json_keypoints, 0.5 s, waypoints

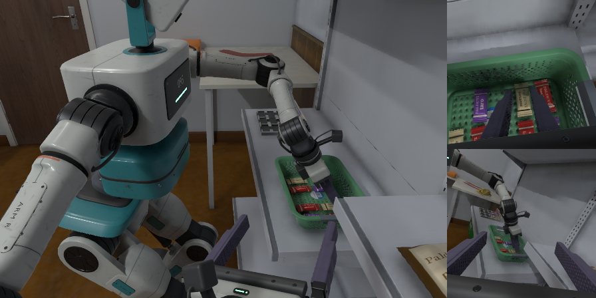R 400 -338 251, 30 95 -7, 92 -27 27, 128. L 566 26 36, 53 11 -84, 20 -98 0, 32. Base. Camera 364 -694 589, -14 86 -50, 99 16 -1
{"right": {"points": [363.5, -452.1, 259.6, 331.4, -317.8, 231.2, 468.0, -358.2, 271.3]}, "left": {"points": [502.0, 13.4, 136.9, 571.1, 0.7, 36.2, 560.8, 51.8, 36.1]}, "base": [0.0, 0.0, 0.000]}

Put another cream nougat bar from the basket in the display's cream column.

{"right": {"points": [362.9, -452.0, 258.8, 331.1, -317.6, 230.4, 467.6, -358.3, 270.5]}, "left": {"points": [501.8, 13.8, 123.3, 571.1, 0.9, 22.8, 560.8, 52.0, 22.6]}}
